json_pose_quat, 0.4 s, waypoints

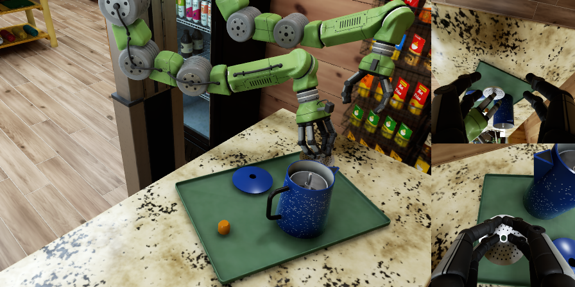R 636 20 108, 54 -20 -82, -35 -94 0, 0, tips 18 -8 146, 18 6 146, -18 14 147, -18 -13 147. L 648 215 191, 3 -34 -94, 100 8 0, 77, tips 18 47 147, 18 -46 147, -18 -46 147, -18 46 147. Base. Camera 962 -796 730, -54 60 -59, 74 68 2
{"right": {"position": [0.636, 0.020, 0.108], "rotation": [0.051, 0.938, -0.168, 0.298], "gripper": 0.000, "thumb": [0.018, -0.008, 0.146], "index": [0.018, 0.006, 0.146], "middle": [-0.018, 0.014, 0.147], "ring": [-0.018, -0.013, 0.147]}, "left": {"position": [0.648, 0.215, 0.191], "rotation": [0.129, 0.667, 0.725, -0.117], "gripper": 0.077, "thumb": [0.018, 0.047, 0.147], "index": [0.018, -0.046, 0.147], "middle": [-0.018, -0.046, 0.147], "ring": [-0.018, 0.046, 0.147]}, "base": [0.000, 0.000, 0.000]}

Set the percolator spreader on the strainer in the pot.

{"right": {"position": [0.654, -0.029, 0.196], "rotation": [0.041, 0.943, -0.136, 0.300], "thumb": [0.018, -0.005, 0.145], "index": [0.018, 0.003, 0.145], "middle": [-0.018, 0.009, 0.145], "ring": [-0.018, -0.008, 0.144]}, "left": {"gripper": 0.078, "thumb": [0.018, 0.047, 0.146], "index": [0.018, -0.047, 0.146], "middle": [-0.018, -0.047, 0.146], "ring": [-0.018, 0.047, 0.146]}, "base": [0.000, 0.001, 0.001]}
